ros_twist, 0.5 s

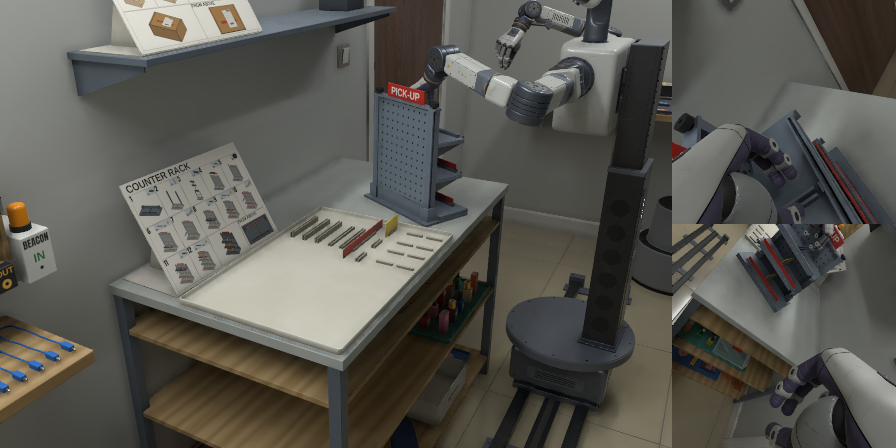R 426 -303 342, 20 -2 -98, 17 99 1, 13, tips 15 32 124, 23 61 125, 6 61 125, -10 40 66, -22 39 59. L 446 386 288, 0 0 -100, -89 45 0, 23, tips 15 -28 124, 24 -65 125, 6 -66 125, -10 -40 66, -22 -39 59. Base. Camera -392 2182 791, 50 -77 -40, -84 -54 -2

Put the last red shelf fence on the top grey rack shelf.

right_twist: {linear: {x: 0.000, y: 0.000, z: 0.000}, angular: {x: 0.00, y: 0.00, z: 0.00}}
right_gripper: {position: 0.013}
right_thumb: {thumb_x: 0.000, thumb_y: 0.000, thumb_z: 0.000}
right_index: {index_x: 0.000, index_y: 0.000, index_z: 0.000}
right_middle: {middle_x: 0.000, middle_y: 0.000, middle_z: 0.000}
right_ring: {ring_x: 0.000, ring_y: 0.000, ring_z: 0.000}
right_little: {little_x: 0.000, little_y: 0.000, little_z: 0.000}
left_twist: {linear: {x: -0.010, y: -0.003, z: 0.017}, angular: {x: 0.00, y: 0.00, z: 0.00}}
left_gripper: {position: 0.018}
left_thumb: {thumb_x: 0.000, thumb_y: -0.008, thumb_z: 0.000}
left_index: {index_x: 0.000, index_y: 0.007, index_z: 0.000}
left_middle: {middle_x: 0.000, middle_y: 0.008, middle_z: 0.000}
left_ring: {ring_x: 0.000, ring_y: 0.000, ring_z: 0.000}
left_little: {little_x: 0.000, little_y: 0.000, little_z: 0.000}
cmd_vel: {linear: {x: 0.000, y: 0.000}, angular: {z: 0.000}}
